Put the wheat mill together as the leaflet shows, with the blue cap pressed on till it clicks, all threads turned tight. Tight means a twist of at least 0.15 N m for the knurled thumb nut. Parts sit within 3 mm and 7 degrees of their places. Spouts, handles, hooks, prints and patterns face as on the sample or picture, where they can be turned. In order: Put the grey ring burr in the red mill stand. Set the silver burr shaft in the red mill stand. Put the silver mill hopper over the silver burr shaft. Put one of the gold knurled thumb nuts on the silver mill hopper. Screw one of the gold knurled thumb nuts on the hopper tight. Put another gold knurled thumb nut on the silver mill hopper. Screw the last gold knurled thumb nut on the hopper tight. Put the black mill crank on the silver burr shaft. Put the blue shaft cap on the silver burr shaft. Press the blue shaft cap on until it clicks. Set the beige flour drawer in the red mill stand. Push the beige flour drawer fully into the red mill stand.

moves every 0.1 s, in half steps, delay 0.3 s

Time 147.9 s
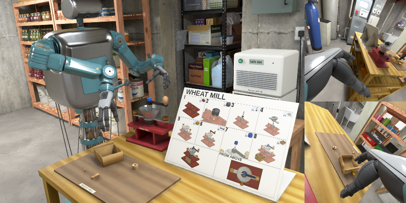C517 R445605531515598491465496406096t515489623i524604625m506604625e380534548 L495594651450557435417491556096t515512623i521394624m504394625e462588755

R487514470499536498500
R490512471499536498500e521510510
R490514471499536498500e524510510
R491514470501536497500
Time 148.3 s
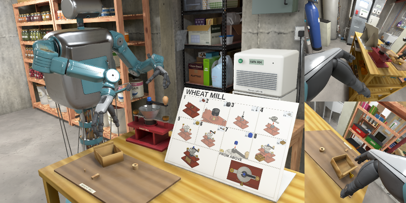C517 R443608525514598487441497419096t515490624i524604625m506604625e383538550 L495594651450557435417491556096t515512623i521394624m504394625e462588755

R491514470501536497500
R491512470501536497500
R495514479499526498500
R499516488499516498500
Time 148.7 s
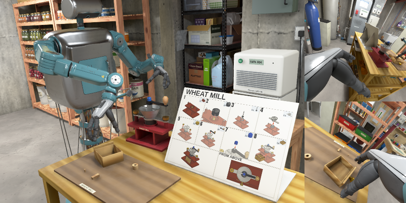C517 R441611519512598484422499437096t515490624i524604625m506604625e388541552 L495594651450557435417491556096t515512623i521394624m504394625e462588755

R501510494
R501504497
R500500500500500500500
hold
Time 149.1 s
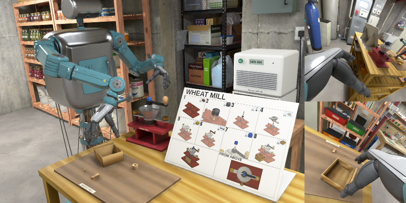C517 R440614515510598482414500449096t515490624i524604625m506604625e391543554 L495594651450557435417491556096t515512623i521394624m504394625e462588755

R500500500
R500506500
R502516499
R502526499
R501536497
R500538500
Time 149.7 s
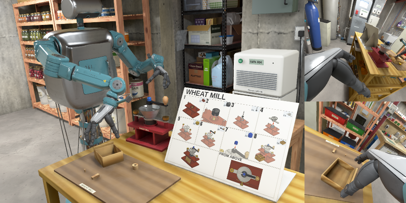C517 R440615515510598482414500449096t515490624i524604625m506604625e392544554 L495594651450557435417491556096t515512623i521394624m504394625e462588755

R500534500
R500522500499500498500
hold
hold
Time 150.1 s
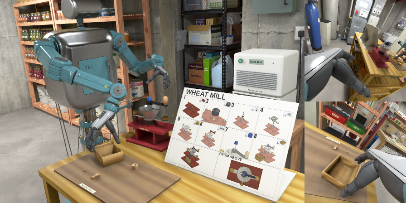C517 R440622515510598482414500449096t515490624i524604625m506604625e393549556 L495594651450557435417491556096t515512623i521394624m504394625e462588755

hold
Rt500508501i500495501m500494501
hold
Ri500495500m500495500
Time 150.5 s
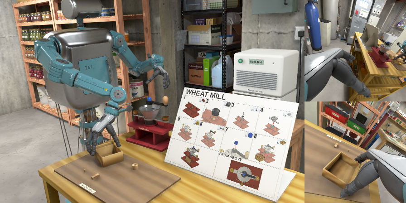C517 R440624515511598482414500449096t515490624i524604625m506604625e393550556 L495594651450557435417491556096t515512623i521394624m504394625e462588755

Rt500504500i500497500m500496500
Rt500504500i500497500m500496500
Rt500499500m500495500
Rt500506501m500497500
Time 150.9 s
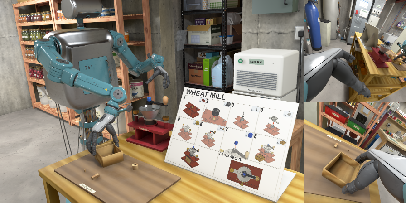C517 R440624515511598482414500449084t515498624i524598626m506597625e393550556 L495594651450557435417491556096t515512623i521394624m504394625e462588755

Rt500515501i500495501m500495500
Rt501523501i500491501m500492500
Rm500491500
R500492500i499489501m500489499
R500480500m500489500
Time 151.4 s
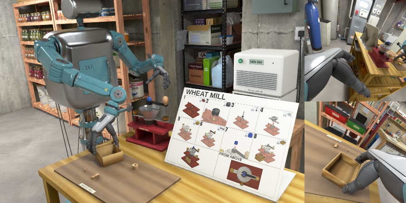C517 R440624515511598482414500449082t515500625i524596626m506596625e393550556 L495594651450557435417491556096t515512623i521394624m504394625e462588755

R501474502500492500500
R505478507500476500500e479474483
R509486506501464502500e476474483
R513490505501460502500
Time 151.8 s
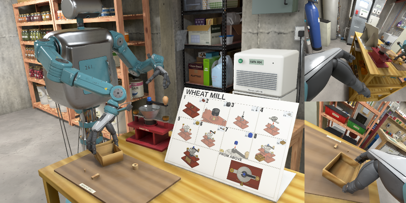C517 R440621515511598482414500448081t515500625i524596626m506596625e392548555 L495594651450557435417491556096t515512623i521394624m504394625e462588755

R518494505501460502500
R519494504500460500500
R517494500500460500500
R517494500500460500500
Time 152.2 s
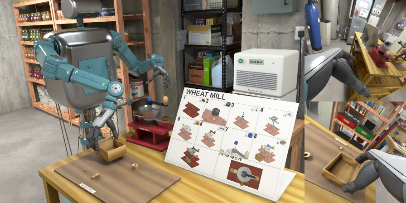C517 R443618516514598485430499429081t515500625i524596626m506596625e387543552 L495594651450557435417491556096t515512623i521394624m504394625e462588755

R517494500500460500500
R520496501500460500500e483486493
R520496501500460500500e483486493
R521496502500460500500e481488494
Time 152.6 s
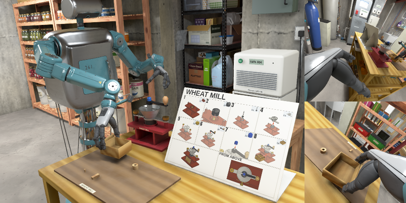C517 R447617517517598490454499411081t515500625i523596626m506596625e383542550 L495594651450557435417491556096t515512623i521394624m504394625e462588755

R518496502500460500500e483492493
R520496501502460499500
R518500502502460499500
R520498501499460498500
